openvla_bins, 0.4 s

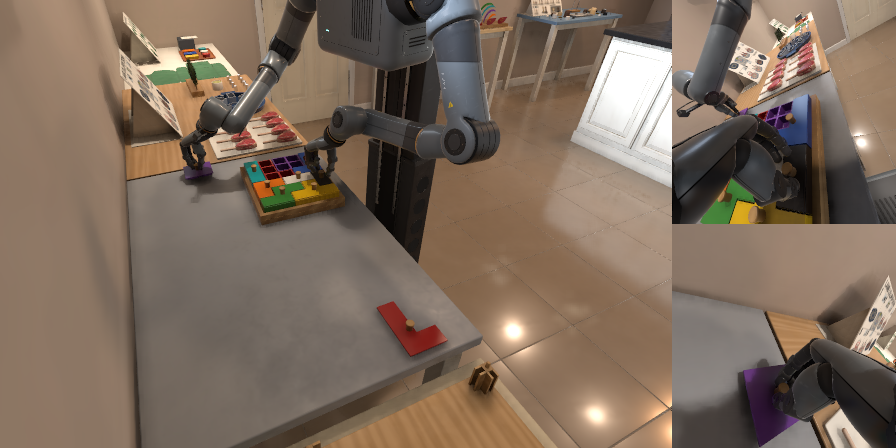R -464 -197 1303, 0 80 60, -91 -24 33, 6, tips 17 35 123, 25 59 125, 6 56 124, -13 40 62. L -44 -168 1200, -1 78 62, 80 38 -47, 32, tips 17 -22 124, 26 -71 124, 6 -71 125, -13 -40 66. Base. Camera 674, 0 -80 -61

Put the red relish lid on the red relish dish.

151 91 99 129 106 111 0 128 133 127 128 126 127 128 125 127 128 128 126 143 136 85 128 122 124 82 128 128 128 128 128 128 128 128 128 128 128 128 128 128 128
